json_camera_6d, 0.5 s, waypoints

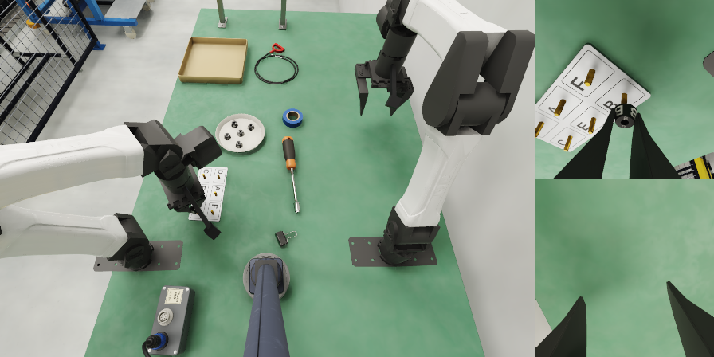R 288 -177 688, 3 50 87, -100 -2 5, 75. L -180 71 636, -14 29 95, -87 41 -26, 19. Camera 628, 0 -50 -87
{"right": {"position": [0.288, -0.177, 0.688], "rotation": [-0.044, 0.868, -0.494, -0.999, -0.024, 0.047], "gripper": 0.075}, "left": {"position": [-0.180, 0.071, 0.636], "rotation": [0.464, 0.863, -0.201, -0.875, 0.411, -0.256], "gripper": 0.019}}

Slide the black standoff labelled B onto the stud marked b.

{"right": {"position": [0.288, -0.177, 0.688], "rotation": [-0.044, 0.868, -0.495, -0.999, -0.024, 0.047], "gripper": 0.075}, "left": {"position": [-0.178, 0.072, 0.637], "rotation": [0.465, 0.862, -0.203, -0.875, 0.413, -0.252], "gripper": 0.016}}
